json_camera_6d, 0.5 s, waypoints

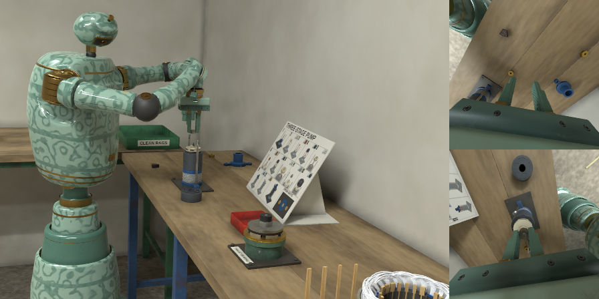R -117 -75 1977, -5 98 20, -97 0 -26, 19. L -154 -135 2266, -5 98 21, 69 -11 72, 34. Base. Camera 1412, 5 -98 -20
{"right": {"position": [-0.117, -0.075, 1.977], "rotation": [0.257, 0.206, -0.944, -0.965, 0.004, -0.262], "gripper": 0.019}, "left": {"position": [-0.154, -0.135, 2.266], "rotation": [-0.724, -0.180, 0.665, 0.687, -0.114, 0.717], "gripper": 0.034}, "base": [0.000, 0.000, 0.000]}

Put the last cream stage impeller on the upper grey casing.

{"right": {"position": [-0.117, -0.075, 1.975], "rotation": [0.257, 0.208, -0.944, -0.965, 0.005, -0.262], "gripper": 0.001}, "left": {"position": [-0.154, -0.135, 2.265], "rotation": [-0.724, -0.182, 0.665, 0.687, -0.116, 0.717], "gripper": 0.034}, "base": [0.000, 0.002, 0.015]}
